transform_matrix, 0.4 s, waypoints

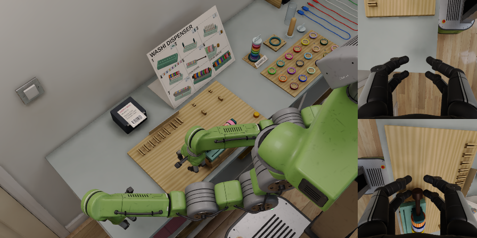R 414 209 104, 21 0 -98, 98 3 21, 23, tips 18 -18 146, 18 21 146, -18 20 147, -18 -21 147. L 405 534 175, 9 -24 -97, -100 -1 -9, 35, tips 18 25 146, 18 -26 146, -18 -27 147, -18 26 146. Base. Camera -86 640 1462, 42 -33 -84, -68 -74 -5
right matrix: -0.026 0.978 0.208 0.414 1.000 0.026 0.004 0.209 -0.002 0.208 -0.978 0.104; gripper: 0.023; thumb: 0.018 -0.018 0.146; index: 0.018 0.021 0.146; middle: -0.018 0.020 0.147; ring: -0.018 -0.021 0.147
left matrix: -0.014 -0.996 0.088 0.405 -0.970 -0.008 -0.244 0.534 0.243 -0.089 -0.966 0.175; gripper: 0.035; thumb: 0.018 0.025 0.146; index: 0.018 -0.026 0.146; middle: -0.018 -0.027 0.147; ring: -0.018 0.026 0.146
base: 0.000 0.000 0.000

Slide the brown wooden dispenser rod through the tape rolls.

right matrix: -0.026 0.978 0.207 0.414 1.000 0.026 0.004 0.209 -0.002 0.207 -0.978 0.104; gripper: 0.007; thumb: 0.018 -0.011 0.144; index: 0.018 0.009 0.143; middle: -0.018 0.007 0.143; ring: -0.018 -0.008 0.142
left matrix: -0.014 -0.996 0.088 0.405 -0.970 -0.008 -0.243 0.533 0.243 -0.089 -0.966 0.176
